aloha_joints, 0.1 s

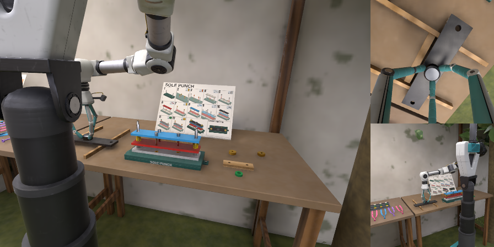R joints 60 2 -85 72 -120 84 83, 443 156 43, 0 0 -100, -97 22 0, 35, tips 0 -24 199, 20 12 199, -20 12 199. Torso joints 488. Base. Camera -338 -275 351, 96 -1 -29, 0 -100 4
[1.050, 0.042, -1.486, 1.260, -2.091, 1.471, 1.448, 0.20, 0.000, -0.024, 0.199, 0.020, 0.012, 0.199, -0.020, 0.012, 0.199, 0.488, 0.000, 0.000, 0.000]

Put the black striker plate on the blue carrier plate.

[1.057, 0.044, -1.483, 1.270, -2.087, 1.480, 1.452, 0.11, 0.000, -0.007, 0.194, -0.002, -0.002, 0.191, 0.002, -0.002, 0.191, 0.488, 0.000, 0.000, 0.000]
